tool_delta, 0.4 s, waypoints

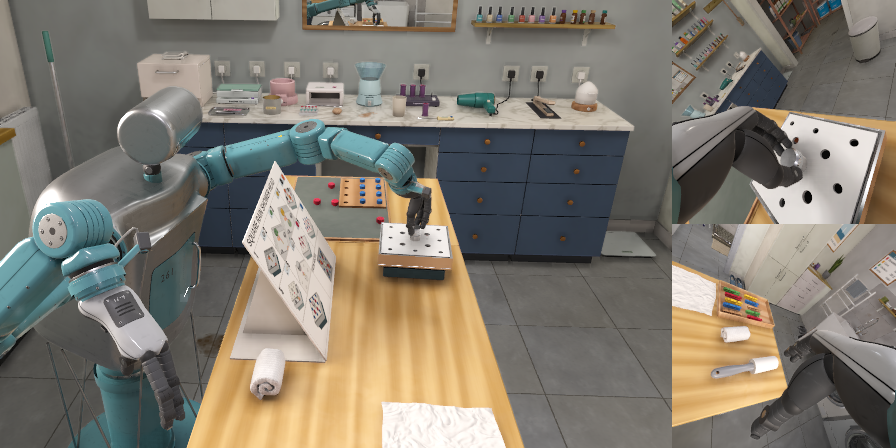R -229 516 573, 0 100 0, 70 0 -71, 96, tips 15 -12 123, 21 106 124, 4 106 125. L 208 649 1313, 0 100 -1, -56 0 -83, 29, tips 14 -22 125, 21 -68 125, 4 -65 125. Base. Camera 1588, 0 44 90, 100 -1 0

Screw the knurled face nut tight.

R500500500 L499501501500499481482t501491498i499507499m500504499 B500500500
